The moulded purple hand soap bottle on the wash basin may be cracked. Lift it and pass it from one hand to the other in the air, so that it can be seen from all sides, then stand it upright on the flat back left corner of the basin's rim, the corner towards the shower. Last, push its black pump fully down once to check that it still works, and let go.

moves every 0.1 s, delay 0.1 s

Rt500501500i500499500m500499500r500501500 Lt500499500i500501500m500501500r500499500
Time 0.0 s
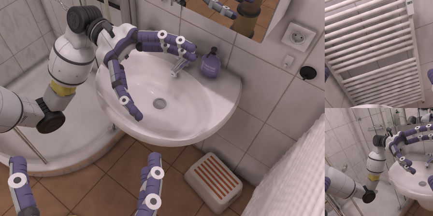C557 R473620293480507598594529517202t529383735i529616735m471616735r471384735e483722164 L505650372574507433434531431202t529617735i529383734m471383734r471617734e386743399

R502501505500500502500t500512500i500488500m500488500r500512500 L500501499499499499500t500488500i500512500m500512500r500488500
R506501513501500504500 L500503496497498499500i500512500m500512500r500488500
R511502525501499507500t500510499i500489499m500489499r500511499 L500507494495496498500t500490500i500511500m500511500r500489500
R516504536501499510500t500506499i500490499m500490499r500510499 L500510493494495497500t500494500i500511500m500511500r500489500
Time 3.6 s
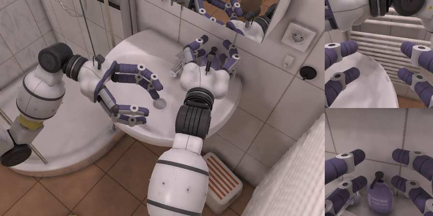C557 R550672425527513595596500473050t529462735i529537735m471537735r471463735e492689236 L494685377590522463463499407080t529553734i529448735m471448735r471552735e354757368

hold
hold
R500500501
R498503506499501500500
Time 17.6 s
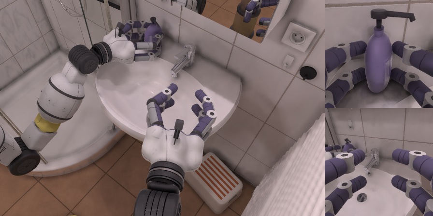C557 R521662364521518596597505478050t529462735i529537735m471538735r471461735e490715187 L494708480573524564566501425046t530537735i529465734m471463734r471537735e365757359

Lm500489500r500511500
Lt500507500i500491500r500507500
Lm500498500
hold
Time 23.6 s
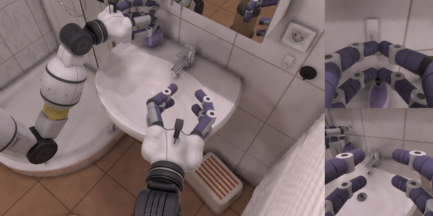C557 R521662363520519596597505478050t529462735i529537735m471538735r471461735e491714187 L494677480573518566567500426000t530510735i529488735m471487735r471509735e381753369

hold
Lt500497499i500505498
hold
Li500504498
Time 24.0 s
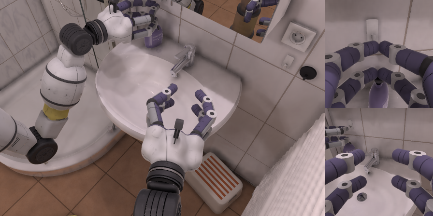C557 R521662363520519596597505478050t529462735i529537735m471538735r471461735e491715187 L494677480573518566567500426000t530511735i529489735m471487735r471509735e382753369

Lr500496498
Lt500497498
hold
Lt500498499
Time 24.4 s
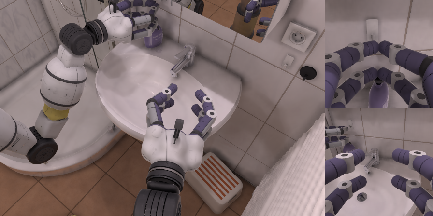C557 R521662363520519596597505478050t529462735i529537735m471538735r471461735e491715187 L494677480573518566567500426000t530511734i529489735m471487735r471509735e382753369

Lt500498499
hold
hold
L500505500i500503498e497500505
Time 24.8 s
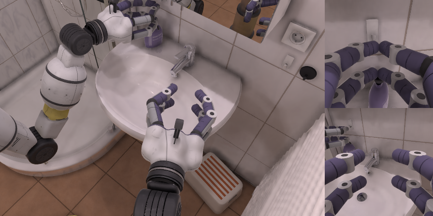C557 R521662363520519596597505478050t529462735i529537735m471538735r471461735e491714187 L494677480573518566567500426000t530511734i529489735m471487735r471509735e382753369

L500500500e501498508
L500494500m500504498
L501489500
L500488500
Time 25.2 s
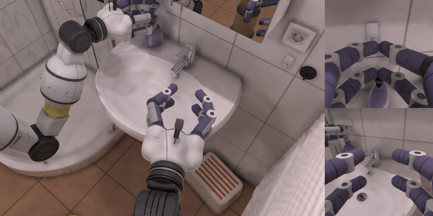C557 R521662363521519596597505478050t529462735i529537735m471538735r471461735e491714187 L494674480573519566567500426000t530511734i529488734m471487734r471509735e383752372

L500490500
L500493500m500503499
hold
hold
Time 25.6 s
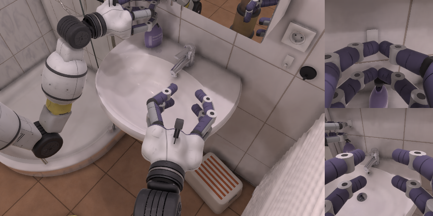C557 R521662364521519596597505478050t529462735i529537735m471538735r471461735e491714187 L494671480573520566567500426000t530511734i529488734m471487734r471509734e386751375

hold
Lr500497499
L499500499t500499499i500503499m500503499
L494499495t500506500i500495500m500496500r500505500
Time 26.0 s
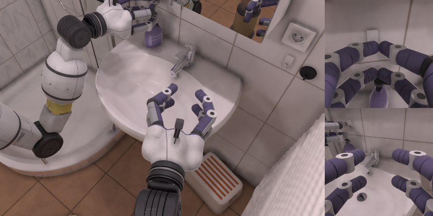C557 R521662364520519596597505478050t529462735i529537735m471538735r471461735e491714187 L494671480573520566567500426000t530511734i529488734m471487734r471509734e387751375

L488498490t500520500i500481500m500483500r500519500
L481496483t500524500i500472501m500476500r500526500
L477495478t500522500m500479500r500524500e487505491
L479495480t500511500
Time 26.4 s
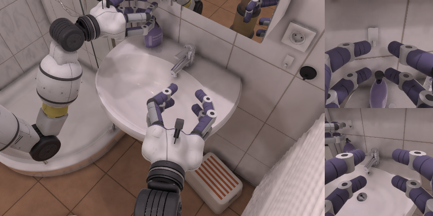C557 R521662364520519596597505478050t529462735i529537735m471538735r471461735e491714187 L488669474573519566567500426040t530532734i529468735m471469734r471529734e384752372

L485497486m500496500
L493500494i500500499
L498500498t500499500
hold
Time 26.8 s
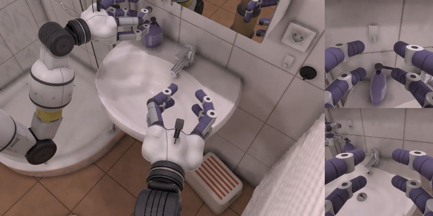C557 R521662364520519596597505478050t529462735i529537735m471538735r471461735e491714187 L483668469573519566567500426054t530540734i529461735m471462734r471538734e380753369

hold
Lr500499500
Lt500499500i500501500
hold
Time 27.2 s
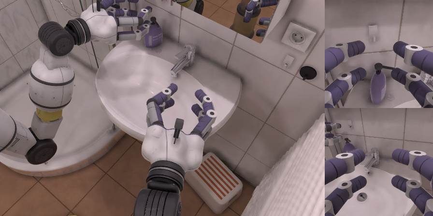C557 R521662364520519596597505478050t529462735i529537735m471538735r471461735e491714187 L483668469573519566567500426052t530539734i529461734m471462734r471538734e381753369

hold
hold
hold
hold
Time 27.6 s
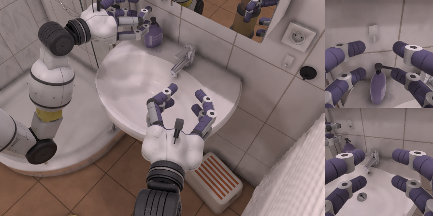C557 R521662364520519596597505478050t529462735i529537735m471538735r471461735e491714187 L483668469573520566567500426050t530538734i529462734m471462734r471538734e381753369

hold
hold
hold
hold
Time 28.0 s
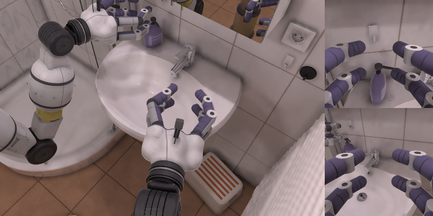C557 R521662364520519596597505478050t529462735i529537735m471538735r471461735e491714187 L483668469573520566567500426050t530538734i529462734m471462734r471538734e381753369

hold
hold
hold
hold
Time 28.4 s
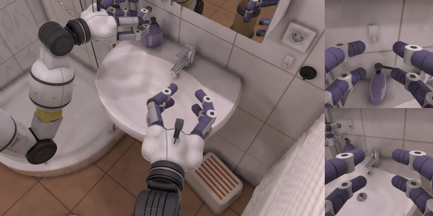C557 R521662364520519596597505478050t529462735i529537735m471538735r471461735e491714187 L483668469573520566567500426050t530538734i529462734m471462734r471538734e381753369

done
